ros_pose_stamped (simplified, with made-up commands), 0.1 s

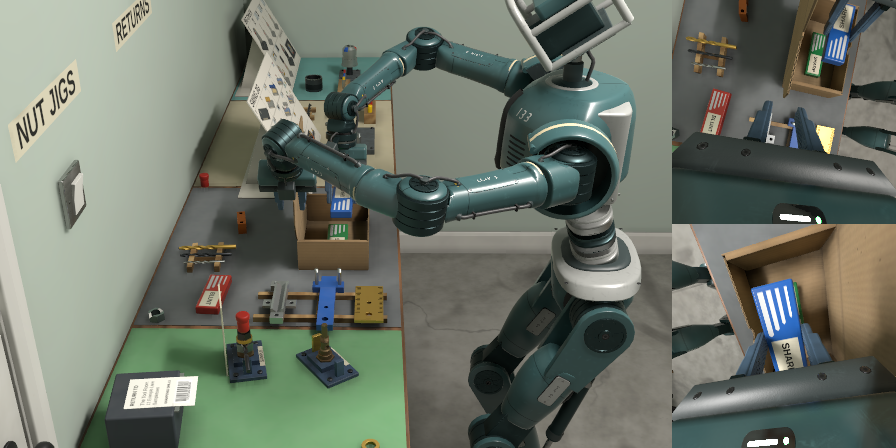R 499 -59 120, -2 16 -99, 100 8 -1, 47. L 575 150 206, 5 -50 -86, -100 -9 0, 32. Base. Camera 265 1689 985, 13 -88 -47, -99 -13 -2
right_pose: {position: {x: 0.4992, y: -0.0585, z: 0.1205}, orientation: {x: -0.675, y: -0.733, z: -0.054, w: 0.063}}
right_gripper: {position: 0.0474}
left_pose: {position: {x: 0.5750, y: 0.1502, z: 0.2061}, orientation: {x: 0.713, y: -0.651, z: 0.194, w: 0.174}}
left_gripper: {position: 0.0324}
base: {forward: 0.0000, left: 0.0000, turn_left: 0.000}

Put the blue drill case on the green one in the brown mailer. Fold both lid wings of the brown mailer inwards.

right_pose: {position: {x: 0.5022, y: -0.0576, z: 0.1089}, orientation: {x: -0.675, y: -0.733, z: -0.054, w: 0.063}}
right_gripper: {position: 0.0389}
left_pose: {position: {x: 0.5748, y: 0.1500, z: 0.2065}, orientation: {x: 0.713, y: -0.651, z: 0.194, w: 0.174}}
base: {forward: -0.0001, left: 0.0000, turn_left: 0.000}
